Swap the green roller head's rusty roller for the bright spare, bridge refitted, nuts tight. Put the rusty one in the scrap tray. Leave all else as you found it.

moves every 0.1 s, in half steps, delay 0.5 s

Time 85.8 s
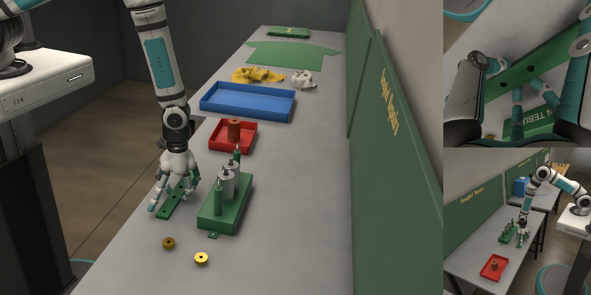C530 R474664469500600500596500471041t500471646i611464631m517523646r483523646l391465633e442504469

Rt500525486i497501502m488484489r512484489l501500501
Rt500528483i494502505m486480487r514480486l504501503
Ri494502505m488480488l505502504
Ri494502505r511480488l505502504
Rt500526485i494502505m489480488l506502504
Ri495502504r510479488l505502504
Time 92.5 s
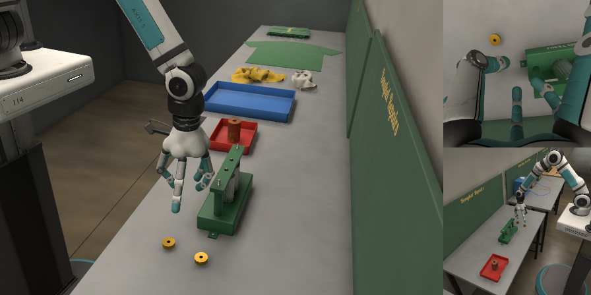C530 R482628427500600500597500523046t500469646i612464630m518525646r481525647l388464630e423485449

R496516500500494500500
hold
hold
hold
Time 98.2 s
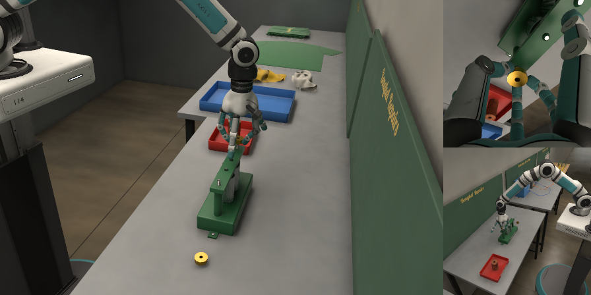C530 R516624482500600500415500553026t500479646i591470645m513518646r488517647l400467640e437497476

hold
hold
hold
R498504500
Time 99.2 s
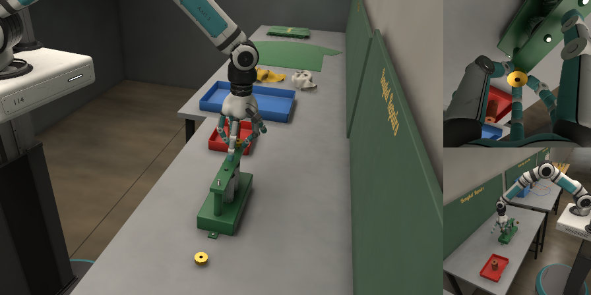C530 R516627482500600500415500553026t500479646i591470645m513518646r488517647l400467640e438499476

R496500498498604500500
R496500498498604500500
R496500500500606500500r506489494l501500500
R496500498500606500500
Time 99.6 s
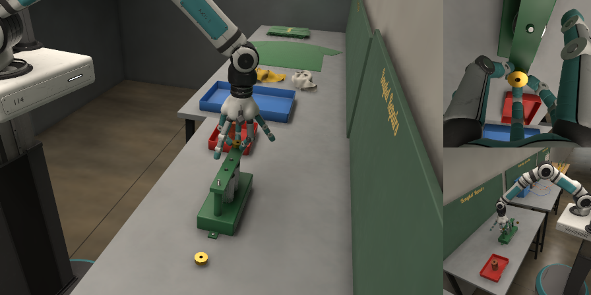C530 R516628482500600500453500588026t500479646i591470645m513518646r488517647l400467640e438499476

R498500498500606500500l502501501
R498500500500606500500l504502503
R496500500500604500500l505502503
R498500500500604500500
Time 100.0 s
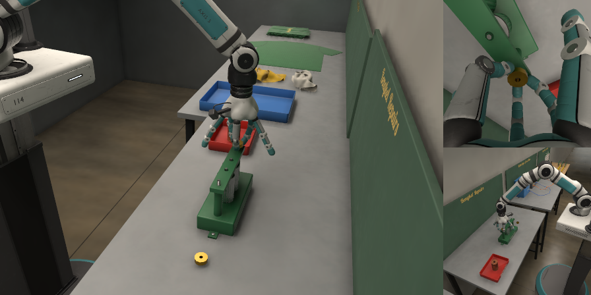C530 R516628482500600499530501595026t500479646i591470645m513518646r488517647l400467640e438499476

R498500500500606500500r505489494l501500500
R498500500500606500500t500512494l502500501
R498500500498604500500
R498500500498604500500
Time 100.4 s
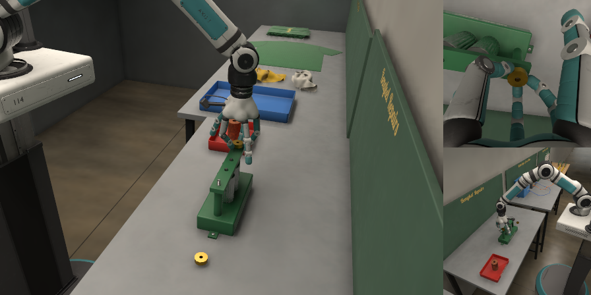C530 R516628482500600500589500545026t500479646i591470645m513517646r489517646l402468641e438499476

R498500500500606498500
R498500500500606498500
R498500498500606500500
R498500500500606500500t500509496m495494497r505492496
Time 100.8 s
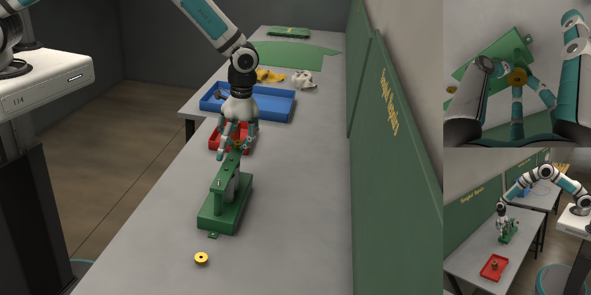C530 R516628482500600500597500477026t500479646i591470645m513517646r488516646l406469643e438499476

R498500500500604498500t500503499m498498499r502497499
R498500500500594498500t500499500m501500500r500501500
R498500500500526500500m501500500
R498500498500444500500t500499500m500501500r499500500
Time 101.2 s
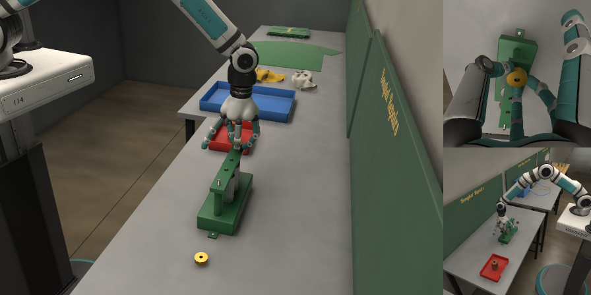C530 R516628482500600500552500415026t500479646i591470645m513517646r488516646l408470644e438499476

R498498500500404500500m500501500r499500500
R498496500500396500500t500497500m502503500r499502500
R498496498500394500500r499503499
R496496498500394500500t500498500
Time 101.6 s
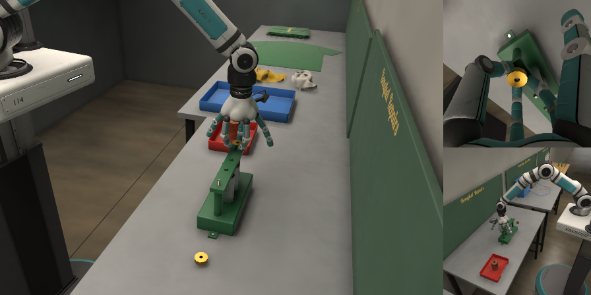C530 R516628482500600500469500405028t500478646i591470645m513518646r487517647l408470644e438499476

R496496500502394500500i508497495r499502500l492498495
R498498500502394500500t500499500i513496492l488496492
R498498498500396500500i516495489l484495489
R496498498500396500500i513496491r500501500l488496491
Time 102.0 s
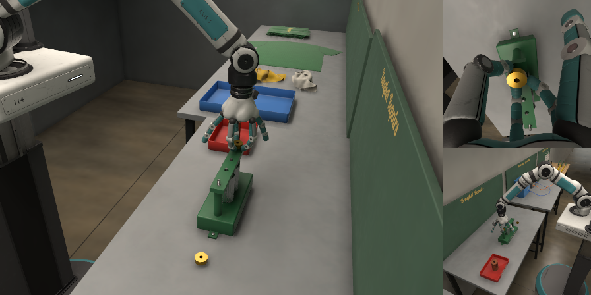C530 R516628482500600500525500403031t500476646i591470645m514519646r485518647l408470644e438500476

R496498500500396500500i510497492m500501500l491497493
R498498500500394500500
R498498500500394500500i504499497l496499496
R498498498502396500500
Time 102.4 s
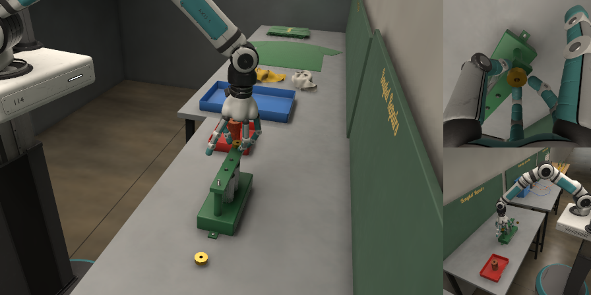C530 R516628482500600500582500443036t500474646i594469643m516521646r485521646l405469642e438499476

R496496498502396500500
R496496498500394500500i501500499
R498498500500394500500
R498498500500396500500
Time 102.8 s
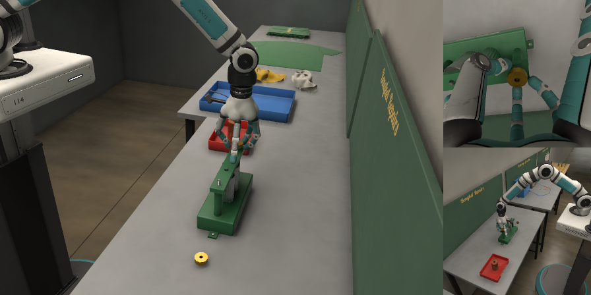C530 R516628482500600499596500528037t500473646i611464631m516522646r485521646l390464631e438499476

R496498500500396500500
R496498500500394500500
R498498498500394500500
R498498498502396500500
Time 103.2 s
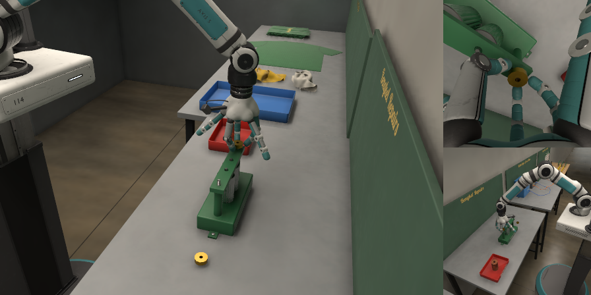C530 R516628482500600500547500588037t500473646i611464631m516522646r485522646l387463629e438499476

R496498498502396500500t500501500m500499500r500499500
R496498500500396498500t500504500m498496500r502497500
R498496500500396498500t500505500r503496500
R498496500500426500500t500505500m497496500
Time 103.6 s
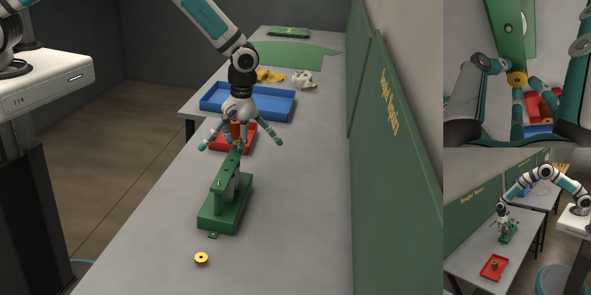C530 R516628482499600499470500595037t500473646i611464631m516522646r485522646l387463629e438499476

R498498498500470500500t500505500m497496500r503496500
R496498498500494500500t500501499m499499499r501499499
Rt500505497i500500499m497495497r504496497l502501502
R496500498500502500500t500510494i497501503m495492495r507492495l506502505
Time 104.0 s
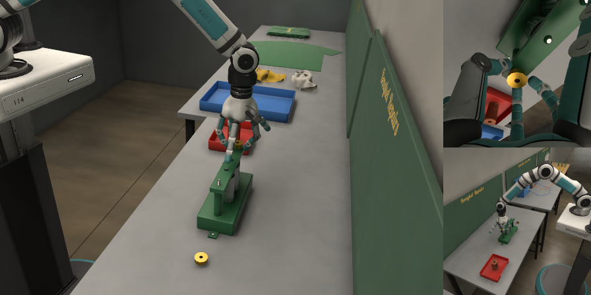C530 R516628482499600500416500554037t500474646i611464631m516522646r485521646l387463629e438499476

R498498500500532500500t500513493i494502505m494491494r508491494
R498496500500574500500t500512494i494502505m494491495l506502505
R498498498500598498500i494502505m493492495l506502505
R496496498500604498500i494502504r506491495l506502505
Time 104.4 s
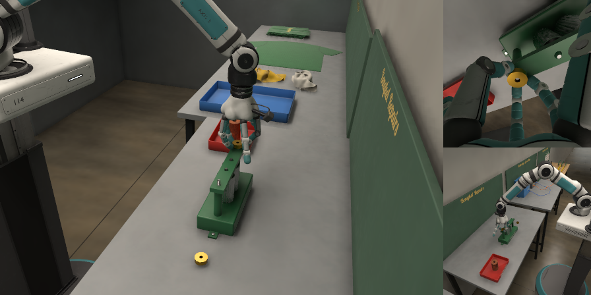C530 R516628482500600499401500514029t500478647i611464631m513519647r486518647l387463629e438499476

R496496500500606500500i496501503m492493495l506502504
R498498500500606500500l506502504
R498496500500606500500l506502504
R498496500500606500500l507502504
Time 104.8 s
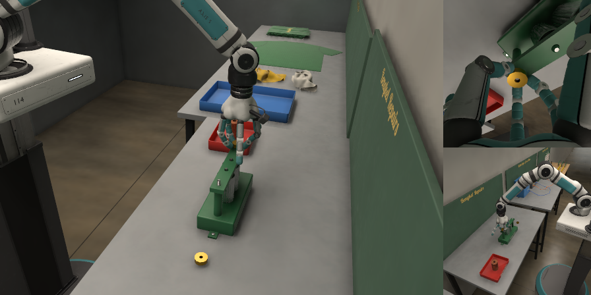C530 R516628482499600500408500539027t500479646i606466636m514517646r488518646l393465634e438500476

R498498498500604500500m491493495l507502504
R498496498500604500500
R498496500500606500500r505491495l505502503
R498498500498606500500
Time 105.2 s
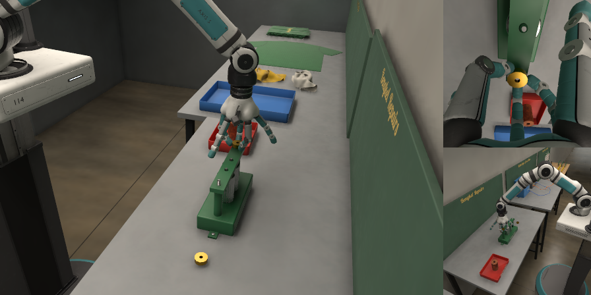C530 R516628482500600500464500593027t500479646i599468641m514517646r488518646l400468639e438499476

R498498500498606500500
R498496498500606498500
R498496498500604498500
R498496498500604500500
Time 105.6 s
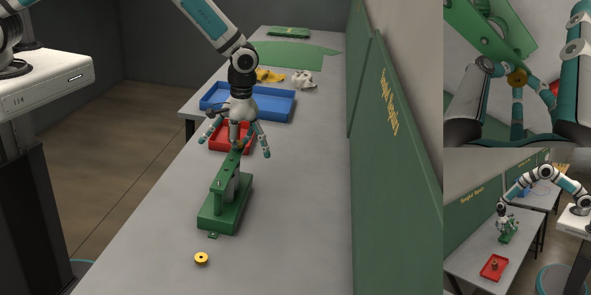C530 R516628482500600500532500595027t500479646i600467640m514517646r488518646l407470643e438499476

R498496498500606500500
R498498498500606500500
R498496498500604500500m491494495
R498496498500604498500
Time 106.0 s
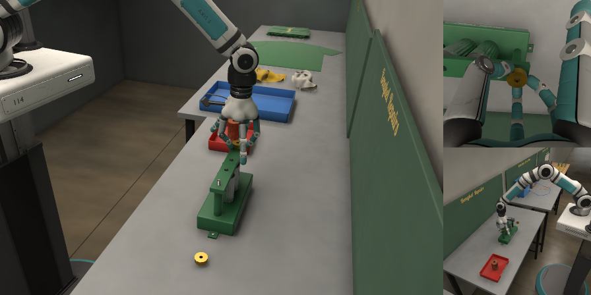C530 R516628482500600500594500534027t500479646i600467640m513517646r487517646l411471645e438499476

R498498498498606498500
R498496498500606500500
R498496498500606500500m493494496
R496498498500606500500t500505497m497497498r503496498
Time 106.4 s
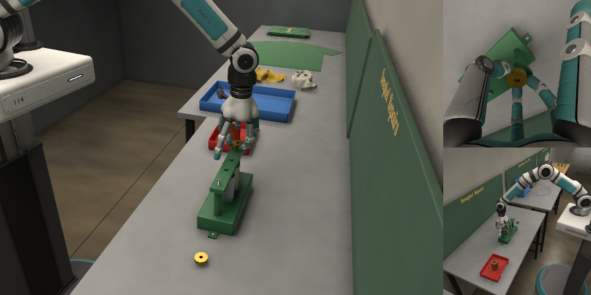C530 R516628482499600500590500457027t500479646i600467640m513517646r487517646l411471646e438500476

R496496498500604500500t500499500m501500500r501500500
Rr500501500
R498498498498474500500m500501500
R498498500500414500500t500500499r499501500
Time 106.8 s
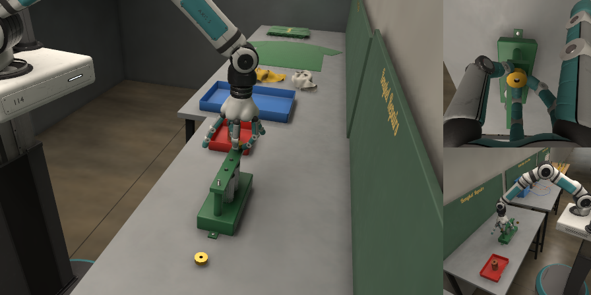C530 R516628482500600500532500405027t500479646i600467640m513517646r487517646l411471646e438500476

R496498500500396500500t500499500m501502500
R496498498500394498500t500498500m501502500r499502500
R496498500502394500500t500498500
R496498500500394500500
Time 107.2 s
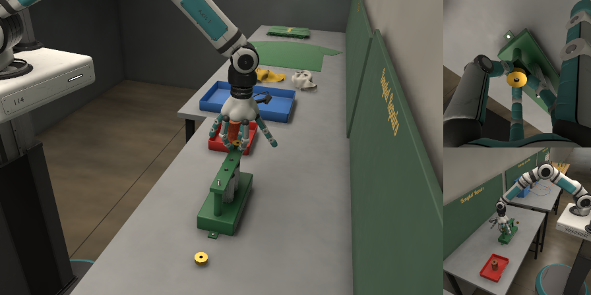C530 R516628482499600500468500405029t500477646i600467640m514517646r487518646l411471646e438500475

R498498498500396500500t500499500i506498496m501501500l489496494
R498498500500396500500t500499500m501502500l487496492
R498498500500394500500i510497492r499501500l487496492
R496498500500394500500t500499500l489496492
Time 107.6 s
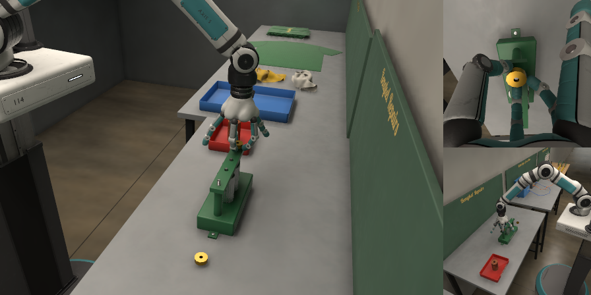C530 R516628482500600499527499404031t500476646i600467640m514519646r486519646l411471646e438499476

R496498498502396500500i507498494l489496491
R498498498500396500500i504499496l492497493
R498498498500394500500i503499497l494498495
R496496500500394500500
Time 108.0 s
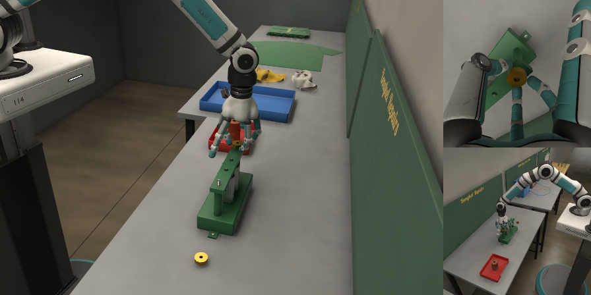C530 R516628482500600500592500461035t500474646i602467638m515520646r485521646l403469641e438499476

R496496500500396500500i504499496
R498498500500396500500
R498498500500394500500
R496498498500394500500
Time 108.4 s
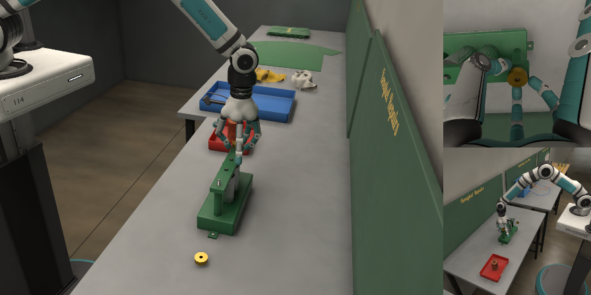C530 R516628482500600500592500539037t500473646i610464632m516521646r484522646l390464632e438499476

R496498498500396500500
R498498498500396500500
R498498500500396500500
R496498500500394500500
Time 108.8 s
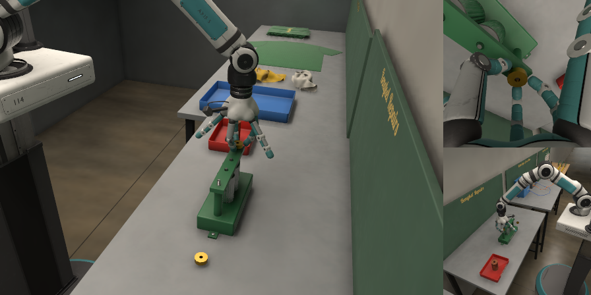C530 R516628482500600500537500593037t500473646i610464632m516521646r484522646l387463629e438499476

R496496500502394500500t500502500i502499497m499499500r502498500
R498496498502396500500t500504500m498497500r503496500
R498498498500412500500
R496498500500452500500t500504500m498497500r503496500
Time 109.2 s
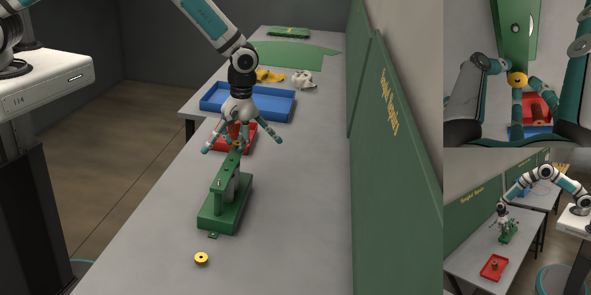C530 R516628482500600499459500591037t500473646i610464632m516521646r484522646l387463629e438500476

Rt500504501m498497501r501500500
Rt500502501r500501500
Rt500503498m499498499r503497498
R498500498500516500500t500506495i501500499m497496496r506493496l503501503
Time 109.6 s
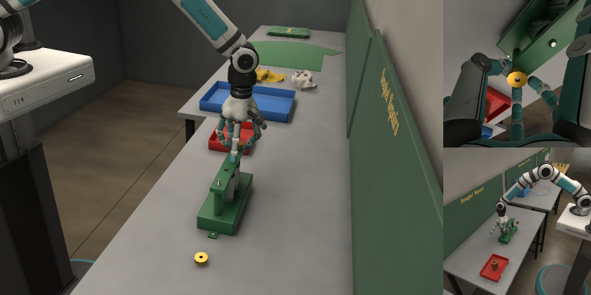C530 R516628482500600500410500543036t500474646i610465632m515521646r485521647l387463629e438499476

R498500498500556500500t500505496i497501502m497497497r505494497l506502505
R498498498500592500500t500506497i496501504m496496497r504494497l506502506
R496496498498604498500t500507497i496501503m495495497r504493497l506502505
R496496498498604500500t500509496i497501502m494494496r505492496l506502505
